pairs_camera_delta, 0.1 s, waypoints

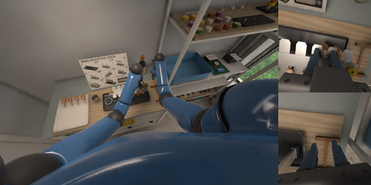R 151 -140 878, 0 50 86, 87 -43 25, 36. L -29 -81 778, -7 26 96, 97 -20 12, 28. Base. Head -14 60. Camera 824, 0 -50 -87

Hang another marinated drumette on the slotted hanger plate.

R: position x=+0 y=-1 z=+0 rotation rx=+0.1 ry=-0.1 rz=-0.1 | L: position x=+0 y=-4 z=-16 rotation rx=-0.4 ry=-0.1 rz=-0.4 | base forward=+0 left=+0 turn_left=+0.0 | head pan=-0.3 tilt=-0.3
